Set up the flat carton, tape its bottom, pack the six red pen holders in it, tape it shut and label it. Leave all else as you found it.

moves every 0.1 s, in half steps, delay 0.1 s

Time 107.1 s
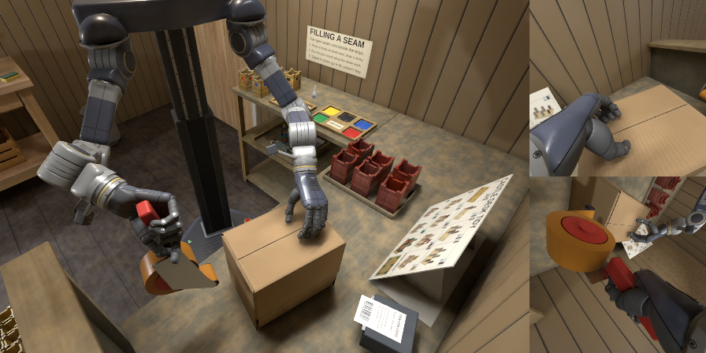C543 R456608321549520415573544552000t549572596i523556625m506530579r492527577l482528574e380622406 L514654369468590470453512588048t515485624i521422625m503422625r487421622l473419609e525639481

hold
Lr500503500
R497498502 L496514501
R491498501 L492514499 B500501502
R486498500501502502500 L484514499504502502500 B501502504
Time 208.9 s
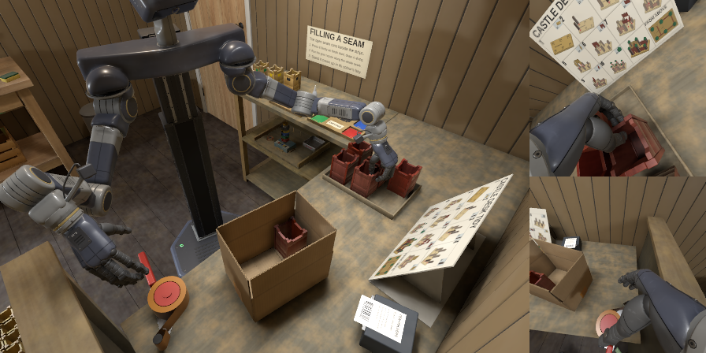C543 R422641346537586536550514415096t515488623i521606624m504607625r487607622l471605602e371652398 L599691454489599512434484573016t515469625i524438626m506437626r490460566l478461559e537653524

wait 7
Lt500494500i500506500m500505500
Li500507500
Lt500494500i500507500m500506500
Lt500494499i500502499m500506499
Lt500499499m500506500
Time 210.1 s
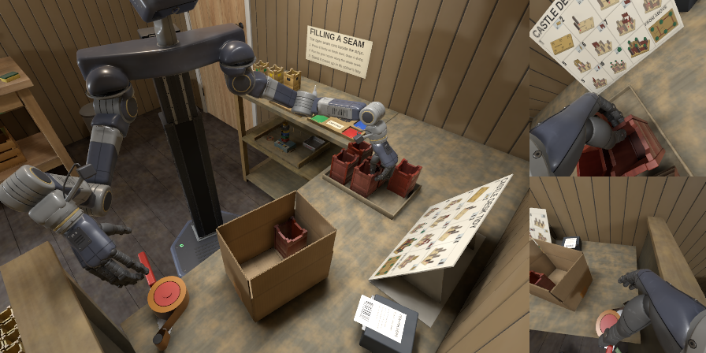C543 R422641346537586536550514415096t515488623i521606624m504607625r487607622l471605602e371652398 L599691454489599512434484573006t515464625i524443626m506443626r490460566l478461559e537653524

Lt501494498i499505498m500502499
Lt501486495i498509497m500505497r500499498l501500499
Lt502478492i498512497m499507495r500500497l501500497
Lt503475490i497512496m499509495
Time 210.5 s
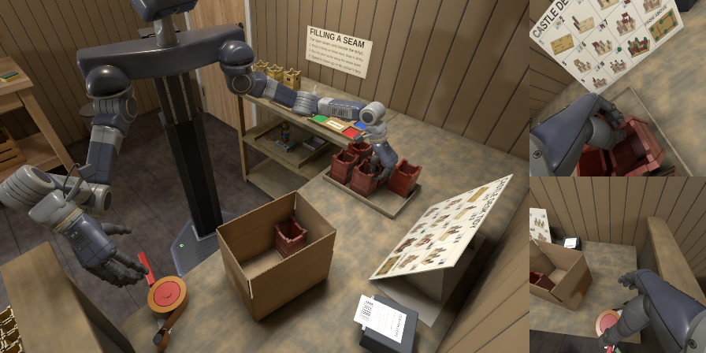C543 R422641346537586536550514415096t515488623i521606624m504607625r487607622l471605602e371652398 L599691454489599512434484573004t515464625i524445625m506445625r490460565l479461559e537653524

Lt503476491r500500497
Lr500500497l500500498
Ll500500498
Lt504477491r500500497l500499498
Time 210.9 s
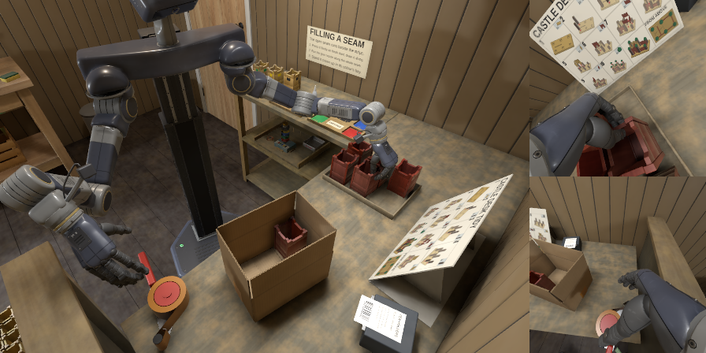C543 R422641346537586536550514415096t515488623i521606624m504607625r487607622l471605602e371652398 L599691454489599512434484573003t514463625i523446626m506445625r490460561l479460555e537653524

hold
Lr500499497l500499498
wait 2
L498492501r499499498l500499498
L498484501
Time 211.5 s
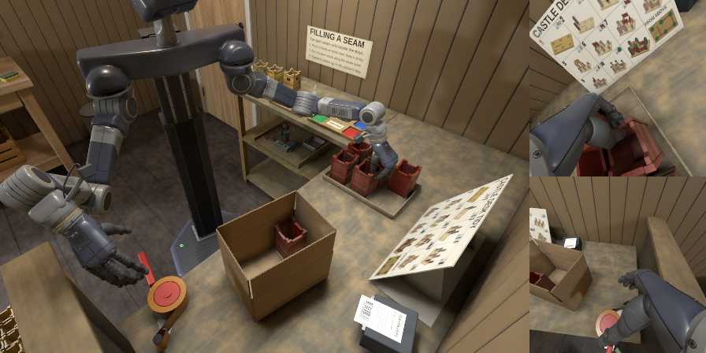C543 R422641346537586536550514415096t515488623i521606624m504607625r487607622l471605602e371652398 L599691454489599512434484573003t514463625i523446626m506445625r490459558l479459552e537653524

L497468500
L497452500i498512495r500498499
L498428501
L497410502e524454496
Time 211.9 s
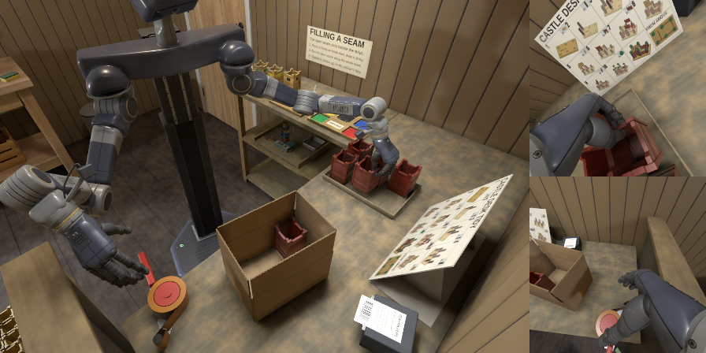C543 R422641346537586536550514415096t515488623i521606624m504607625r487607622l471605602e371652398 L599683454489599512434484573003t514463625i523446626m506445625r490458556l478458551e539649524

L494400499e525446494
L489396495e526444489
L476404483e523452484
L460418467501502502500e520456476
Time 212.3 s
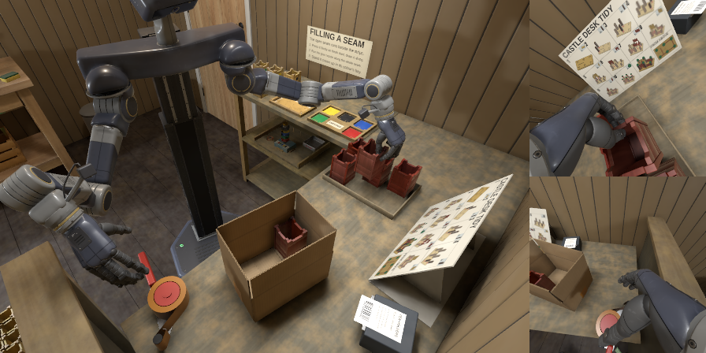C543 R422641346537586536550514415096t515488623i521606624m504607625r487607622l471605602e371652398 L597662453489599512434484573003t514463625i524446626m506445625r490457556l478458551e545638523

L442432452501504502500
L430444442500504500500
L424452436500504500500
L423452435500506500500
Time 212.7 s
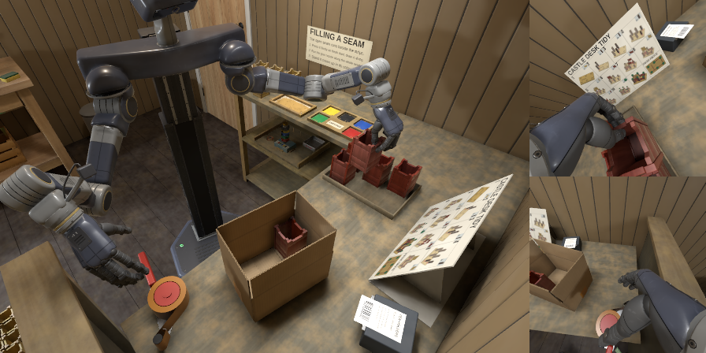C543 R422641346537586536550514415096t515488623i521606624m504607625r487607622l471605602e371651398 L585648442489599512435484575003t514463625i524446626m506445625r490457556l478458551e547632516

L421454433500506500500e509470447
L420454434500504500500e508462445
L420454434501504502500
L420454434501506502500
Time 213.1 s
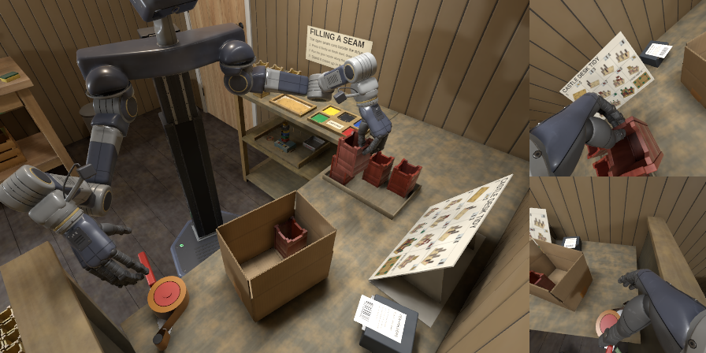C543 R422641346537586536550514415096t515488623i521606624m504607625r487607622l471605602e371651398 L568638427490599513438484577003t514463625i524446626m506445625r490457556l478458551e549625504

L421456433500506500500
L420460431500504500500
L419468432500504500500e484468425
L417476431498506501500e481470431
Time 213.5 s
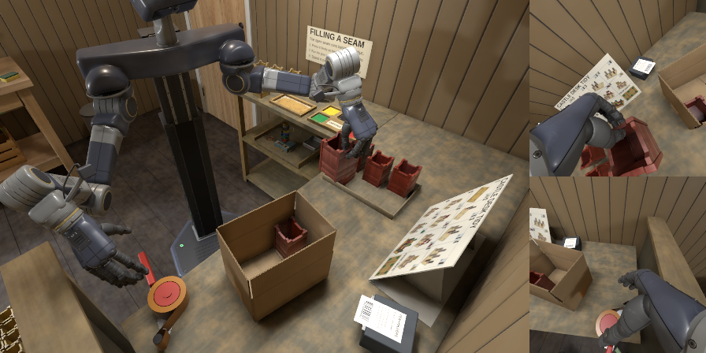C543 R421641346537586536550514415096t515488623i521606624m504607625r487607622l471605602e371652398 L551630411490599513441483579003t514463625i524446626m506445625r490457556l478458551e547618487

L416486429498506501500e475476430
L416492429500506500500e469480424
L415496430500506500500e463480426
L414498429500504500500
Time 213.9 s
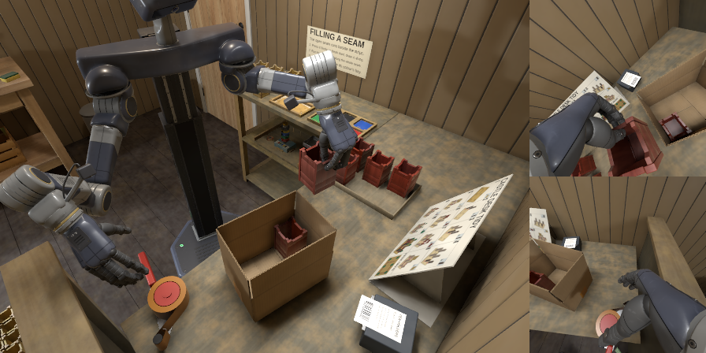C543 R421641346537586536550514415096t515488623i521606624m504607625r487607622l471605602e371652398 L533627395491599514445483582003t514463625i524446626m506445625r490457556l478458551e541613472

L415498428500504500500
L416498429500506500500
L421498436498506501500
L428498443498504501500i497512495m500508496
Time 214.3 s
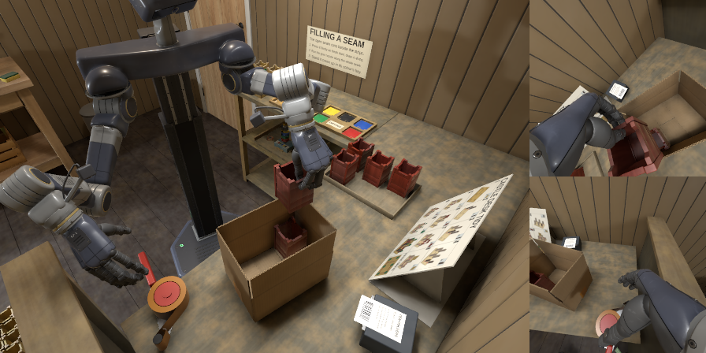C543 R421641346537586536550514415096t515488623i521606624m504607625r487607622l471605602e371651398 L514627378491599515448483584003t514463625i524446626m506445625r490457556l478458551e529610456

L446498455e453480457
L462498470499502498500
L482496488
hold
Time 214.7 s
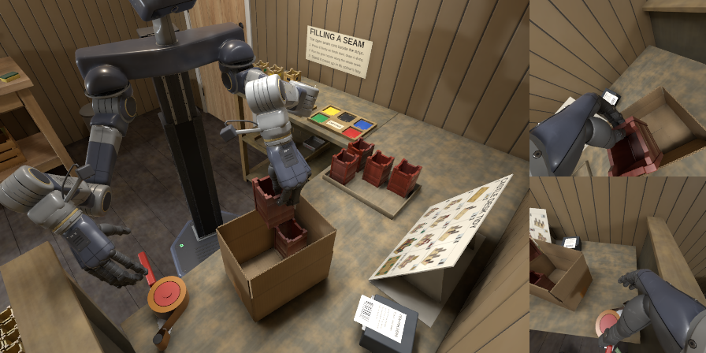C543 R421641346537586536550514415096t515488623i521606624m504607625r487607622l471605602e371651399 L503627369492599514450483585003t514463625i523446626m507444625r490457556l478458551e522607449

L503498505
hold
hold
hold
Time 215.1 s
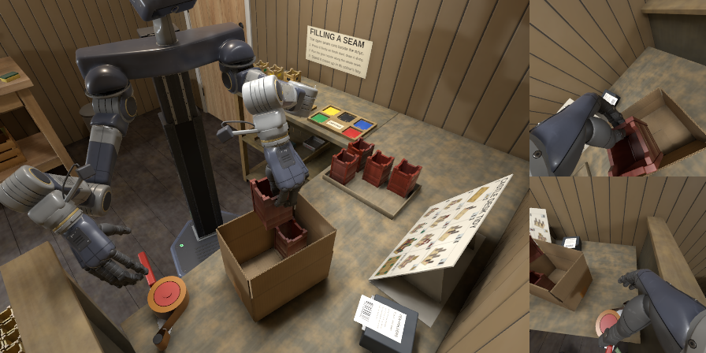C543 R421641346537586536550514415096t515488623i521606624m504607625r487607622l471605602e371651399 L504627369492599514450484585003t514463625i523446626m507444625r490457556l478458551e522607450

L501498504
L503498505
hold
L501498504
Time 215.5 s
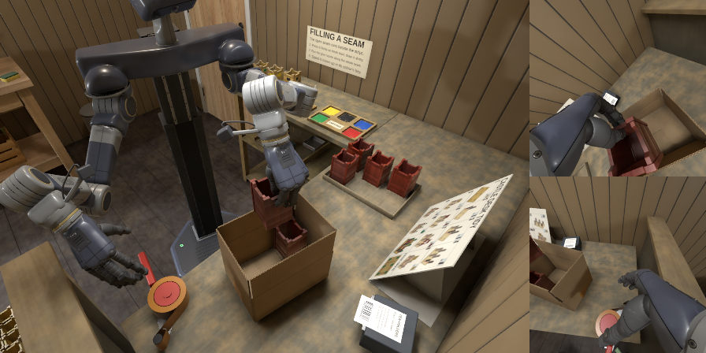C543 R421641346537586536550514415096t515488623i521606624m504607625r487607622l471605602e371651399 L504627369492599514450484585003t514463625i523446626m507444625r490457556l478458551e522607450

hold
hold
hold
hold
hold
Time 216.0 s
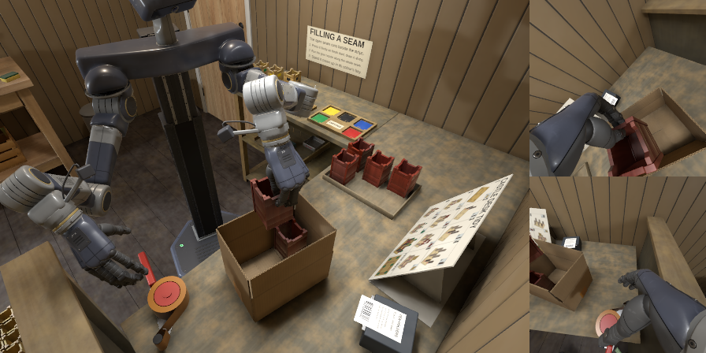C543 R421641346537586536550514415096t515488623i521606624m504607625r487607622l471605602e371651399 L504627369492599514450484585003t514463625i523446626m507444625r490457556l478458551e522607450

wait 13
Lt504478491i498513494
hold
hold
hold
hold
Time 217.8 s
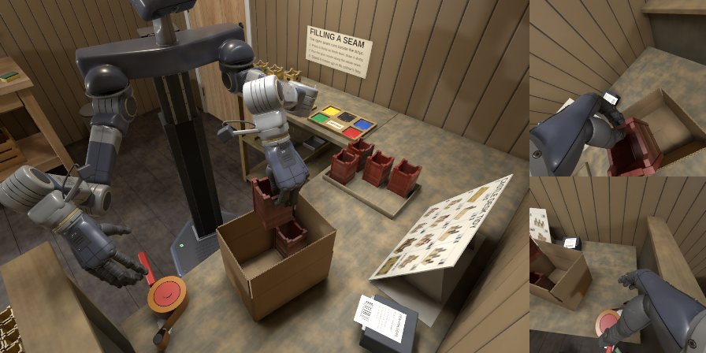C543 R421641346537586536550514415096t515488623i521606624m504607625r487607622l471605602e371651399 L504627369492599514450484585003t514463625i524447625m507444625r490457556l478458551e522607450

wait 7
Lt505478491i497512495
hold
hold
hold
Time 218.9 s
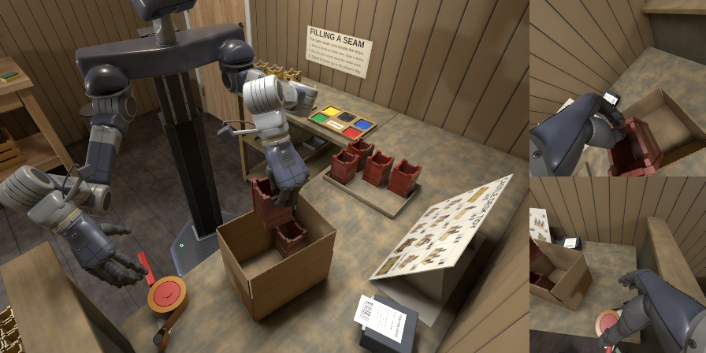C543 R421641346537586536550514415096t515488623i521606624m504607625r487607622l471605602e371651399 L504627369492599514450484585003t515463625i524446625m507444625r490457556l478458551e522607450

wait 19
Lt506478492m499508497
hold
hold
hold
hold
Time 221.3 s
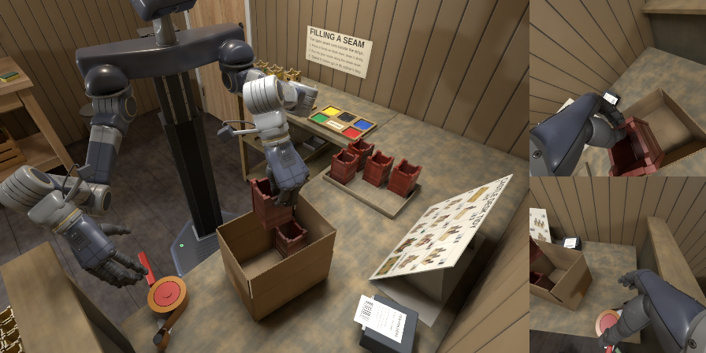C543 R421641346537586536550514415096t515488623i521606624m504607625r487607622l471605602e371651399 L504627369492599514450484585003t515463625i524446626m507444626r490457556l478458551e522607450

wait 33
L499512506499496506500
L497528507495492511500
L496550508495490513500
L494568509493488515500t504478491
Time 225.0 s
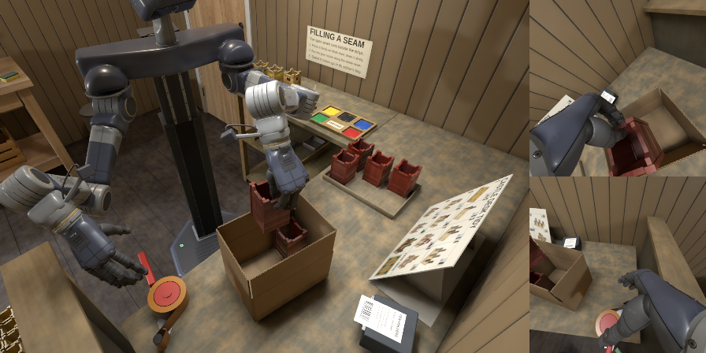C543 R421641346537586536550514415096t515488623i521606624m504607625r487607622l471605602e371651399 L503634369485598511447482583003t515463625i524446626m507444626r490457556l478458551e525613451

L494586512494490512500e520566522
L492600513496492508500e517566525
L494608512
L494610509
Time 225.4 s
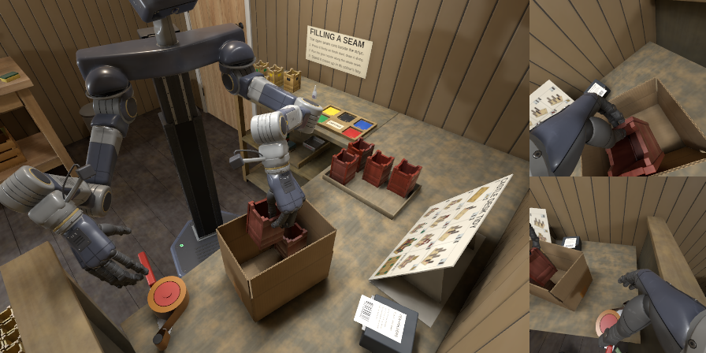C543 R421641346537586536550514415096t515488623i521606624m504607625r487607622l471605602e371652398 L501655371478597507443482580003t515463625i524446626m507444626r490457556l478458551e528628457

L496610508501500502500
L496604508e498554521
L499590508e498542518
R500498503 L501574509e496536515
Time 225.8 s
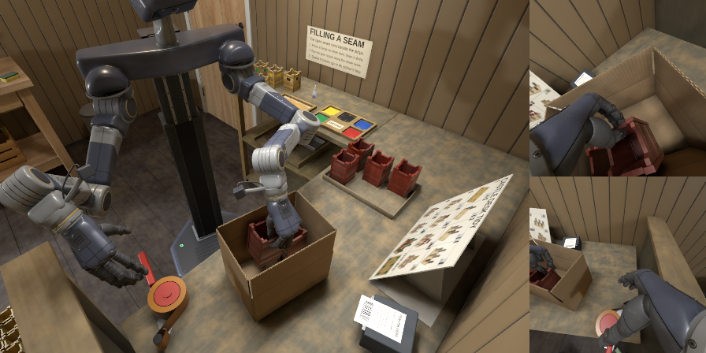C543 R421641346537586536550514415096t515488623i521606624m504607625r487607622l471605602e371652398 L500678372478597507443481580003t515463625i524446626m507444626r490457556l478458551e528640461

L503554508e494528512
L502540506e496518508
L500530507
L500524507
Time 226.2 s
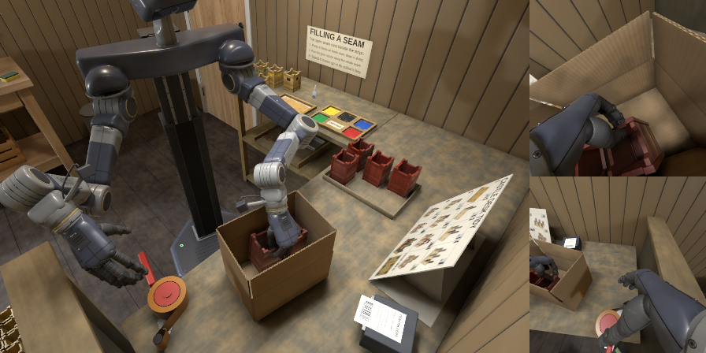C543 R421641346537586536550514415096t515488623i521606624m504607625r487607622l471605602e371652398 L501688373478597507443481580003t515463625i524446626m507444626r490457556l478458551e527645464

L502518506
L502512503
L501506504
hold
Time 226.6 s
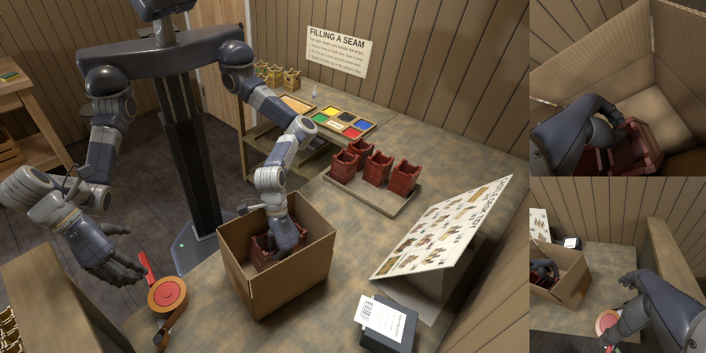C543 R421641346537586536550514415096t515488623i521606624m504607625r487607622l471605602e371651398 L501691374478597507443482580003t515463625i524446625m507445625r490457556l478458551e527647465

hold
hold
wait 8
L501498502500500500500
hold
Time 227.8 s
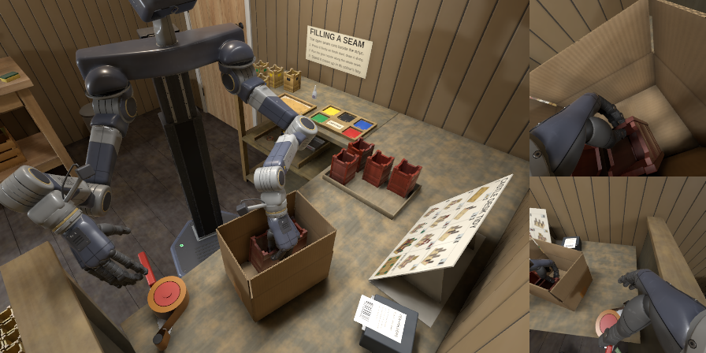C543 R421641346537586536550514415096t515488623i521606624m504607625r487607622l471605602e371652398 L501691374478597507443482580003t515463625i524446626m507444625r490457556l478458551e527647465

hold
hold
L500498503
hold
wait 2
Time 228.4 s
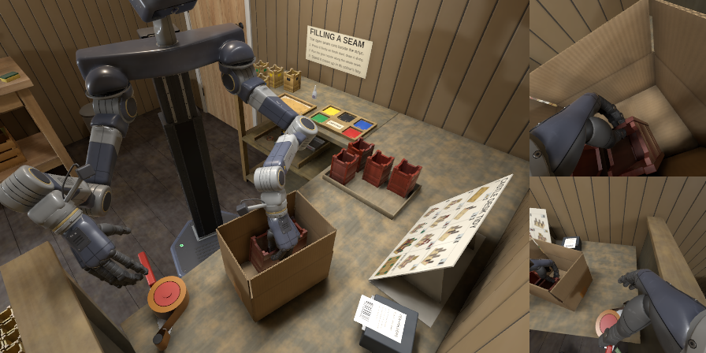C543 R421641346537586536550514415096t515488623i521606624m504607625r487607622l471605602e371652398 L501691373478597507443482580003t515463625i524446626m507444626r490457556l478458551e527647465

hold
Lt503488496i498507497m499504498
Lt500499500i500501500m500501500
Lt500501500i500499500m500499500
Lt500502500i500497500m500497500
Lt500503500i500496500m500495500
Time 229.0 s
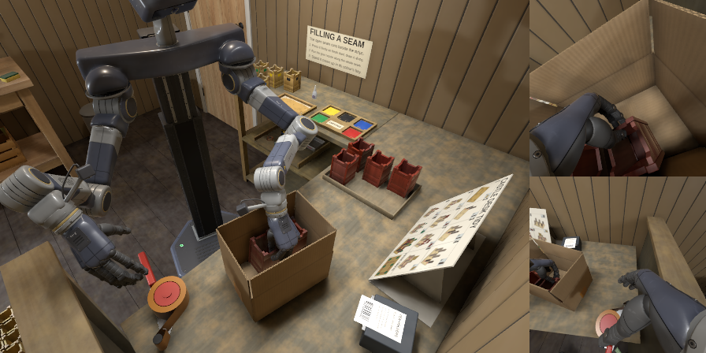C543 R421641346537586536550514415096t515488623i521606624m504607625r487607622l471605602e371652398 L501691373478597507443482580006t515465625i525445626m506444626r490457556l478458551e527647465

Lt500505499i500493499m500493500r500501502l500501501
Lt500504500m500496500r500502504l500502504
Lt500502500i499496500r500501503l501503504
Lr500501506l501501505
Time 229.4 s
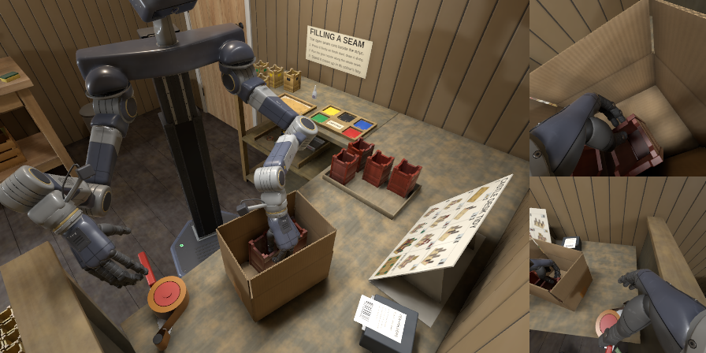C543 R421641346537586536550514415096t515488623i521606624m504607625r487607622l471605602e371652398 L501691373478597507443481580017t515470625i525438625m506438626r490459558l478460553e527647465

Lt500499499
L500500503l500500503
L501504504r500500502
L502506506r500500502l500500502
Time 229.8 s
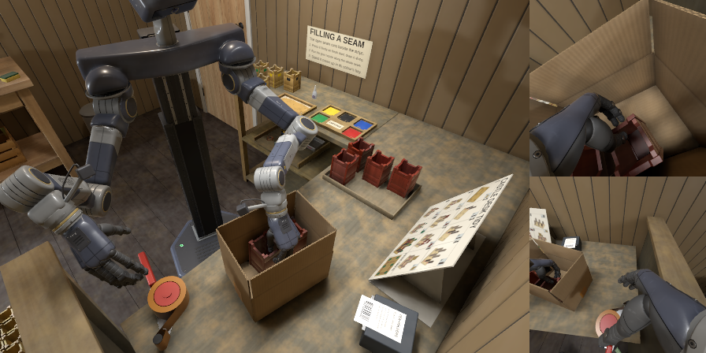C543 R421641346537586536550514415096t515488623i521606624m504607625r487607622l471605602e371652398 L501691373478597507443481580017t515469624i524437626m506438626r490459563l478461557e527647465

Lr500500502
hold
L500496503r500501501
L498490501
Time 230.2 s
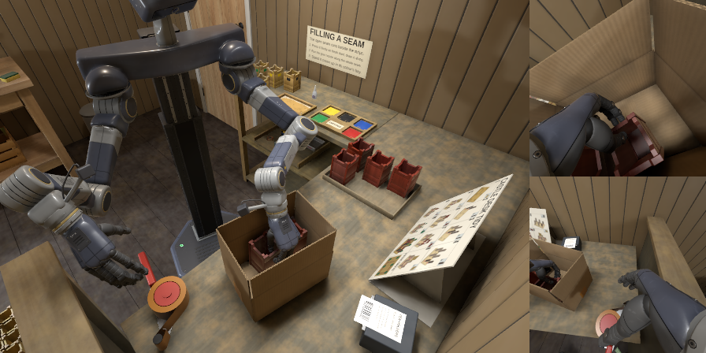C543 R421641346537586536550514415096t515488623i521606624m504607625r487607622l471605602e371652398 L501692374478597507443481580017t515469624i524437626m506438626r490459565l478461559e527647465

L500482503
L500472503
L501458502
L501438502
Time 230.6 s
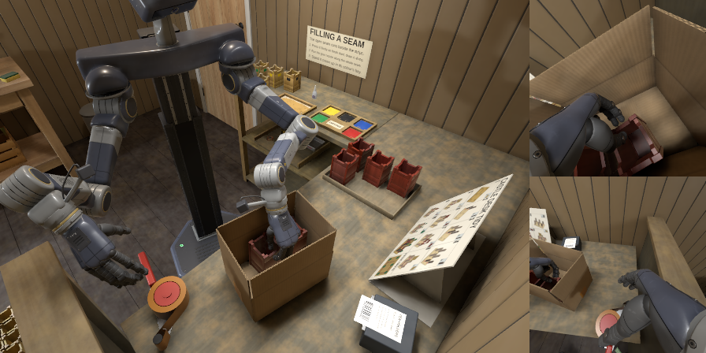C543 R421641346537586536550514415096t515488623i521606624m504607625r487607622l471605602e371652398 L501687374478597507443481580017t515469624i524437626m506438626r490460566l478461559e527646465

L501420502e507458483
L502406499e507448478
L505396497e503440473
L510396500
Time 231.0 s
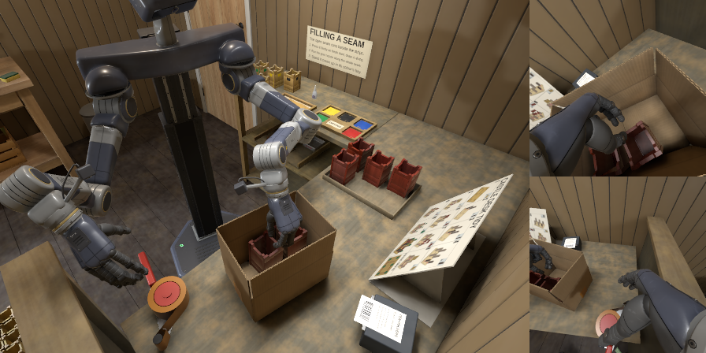C543 R421641346537586536550514415096t515488623i521606624m504607625r487607622l471605602e371652398 L501666373478597506443482580017t515469624i524437626m506438626r490460566l478461559e529635460

L517406510502500499500
L529428528
L545454554502498499500
L556476576500498497500e543504558
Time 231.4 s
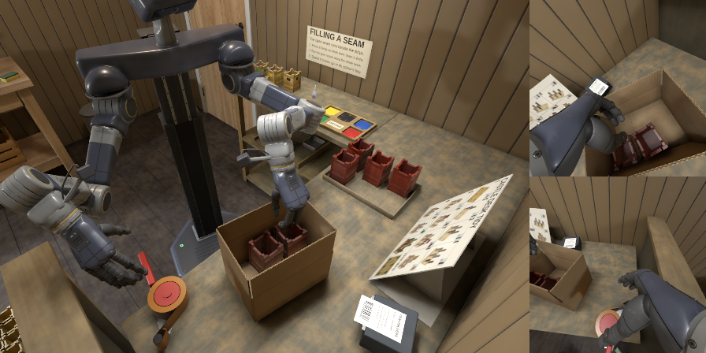C543 R421641346537586536550514415096t515488623i521606624m504607625r487607622l471605602e371652398 L508650379479597507442481579017t515469624i524437626m506438626r490460566l478461559e533628462

L562490589500498497500e545508568
L565498593503498498500e542516578
L565500596503498498500e537522584
L565500596502498496500e531520586
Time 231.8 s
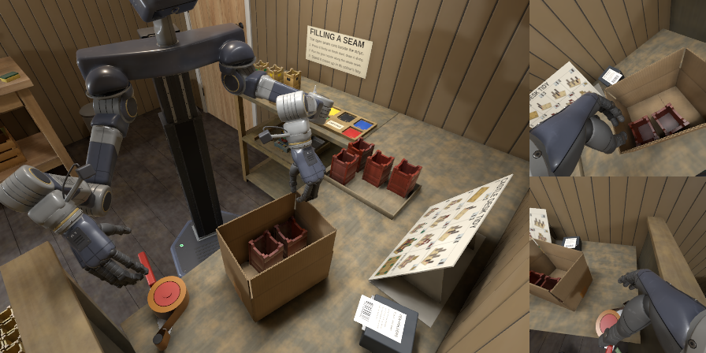C543 R421641346537586536550514415096t515488623i521606624m504607625r487607622l471605602e371651398 L522649399481598508440482578017t515469624i524437626m506438626r490460566l478461559e543631480

L565502596503498498500e524522586
L564506595503498498500e517522591
L564510595502496496500
L564512595
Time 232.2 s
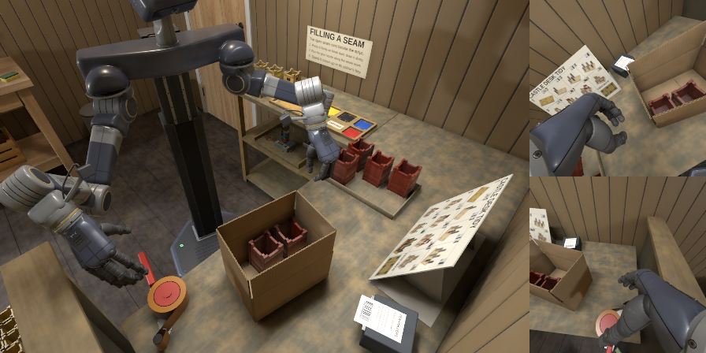C543 R421641346537586536550514415096t515488623i521606624m504607625r487607622l471605602e371651398 L534650417483598508439483577017t515469624i524437626m506438626r490460566l478461559e546635495

L564516595503498498500
L564516595503498498500e489522588
L565516593502498496500e483518587
L564516595502498496500e477520582
